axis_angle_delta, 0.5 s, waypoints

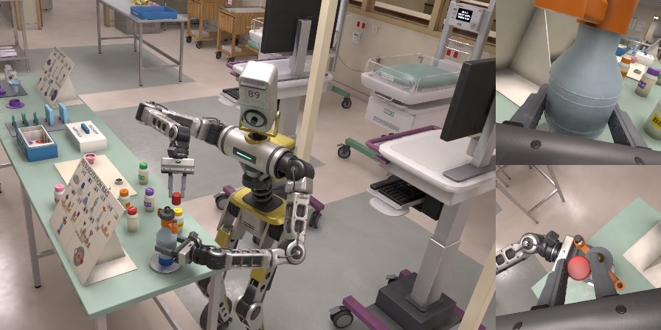R 473 12 292, 43 43 -79, 71 -70 0, 29. L 504 -6 94, 24 -97 -9, -97 -24 0, 70. Base. Camera 1434 1037 1159, -70 -54 -46, -65 76 10

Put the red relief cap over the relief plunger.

right position: 2.7 2.6 -1.0; gripper: 1.9
left position: 0.0 0.0 0.0; gripper: 6.0
base: 0.0 0.0 0.0
